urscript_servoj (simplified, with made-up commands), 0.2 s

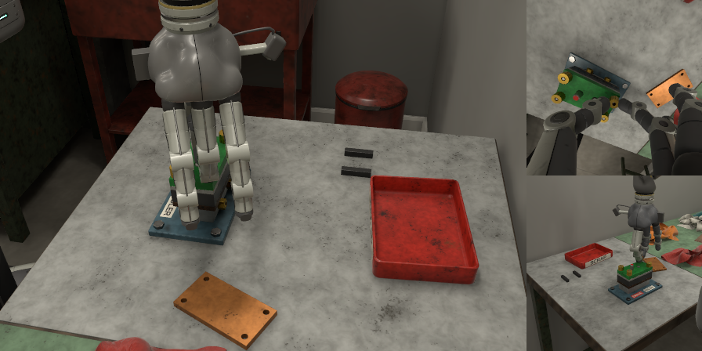R joints -9 27 -13 118 -1 41 38, 527 -21 110, 0 0 -100, 51 -86 0, 11, tips 0 -19 175, 30 94 176, 0 16 177, -30 95 176. Torso joints 770. Base. Camera 780 -533 512, -26 75 -60, 95 31 -3
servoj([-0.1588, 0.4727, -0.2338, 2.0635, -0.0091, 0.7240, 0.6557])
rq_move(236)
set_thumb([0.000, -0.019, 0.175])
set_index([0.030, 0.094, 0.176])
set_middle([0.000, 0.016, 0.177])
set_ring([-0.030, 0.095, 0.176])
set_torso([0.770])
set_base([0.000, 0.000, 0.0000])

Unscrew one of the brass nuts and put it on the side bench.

servoj([-0.0582, 0.4638, -0.1155, 2.0648, -0.0977, 0.7153, 0.2658])
rq_move(255)
set_thumb([0.000, -0.010, 0.171])
set_middle([0.000, 0.001, 0.171])
set_base([0.000, 0.000, 0.0003])
